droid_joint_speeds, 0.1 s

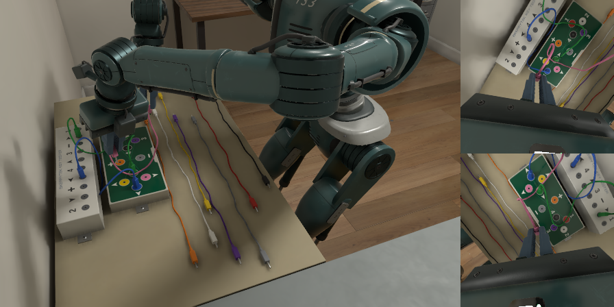R joints 99 35 -98 109 -91 67 6, 454 -55 156, 18 27 -95, 92 -37 7, 10. L joints 106 34 -108 87 -75 63 -19, 554 113 176, 19 -26 -95, -93 -36 -8, 10. Torso joints 367. Base. Camera 540 736 634, -27 -72 -64, -94 35 -1

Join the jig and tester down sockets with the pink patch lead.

[-0.32, -0.25, 0.08, -0.22, -0.44, -0.66, 0.41, 1.00, -0.32, 0.07, 0.12, -0.39, 0.28, -0.56, -0.37, 1.00, 0.011, 0.000, 0.000, 0.00]
